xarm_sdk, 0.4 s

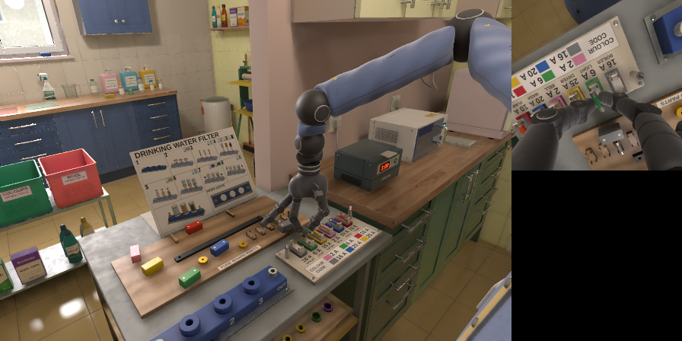R 645 -246 67, -1 0 -100, 45 89 0, 60, tips 0 -12 177, 15 11 177, -15 129 153. Base. Camera 107 310 596, 75 -52 -41, -59 -81 -4
arm.set_servo_cartesian([644.9, -245.9, 66.9, -179.8, -0.3, 153.2])
arm.set_gripper_position(333)
arm.move_thumb(0.0, -12.4, 176.9)
arm.move_index(15.2, 10.8, 176.8)
arm.move_middle(-15.2, 128.7, 153.1)
base.move(0.0, 0.0, 0.0)

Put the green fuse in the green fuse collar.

arm.set_servo_cartesian([645.4, -245.8, 52.5, -179.8, -0.4, 150.5])
arm.set_gripper_position(250)
arm.move_thumb(0.0, -6.9, 174.6)
arm.move_index(15.2, 3.6, 173.9)
arm.move_middle(-15.2, 128.4, 153.4)
base.move(-0.1, 0.0, 0.0)
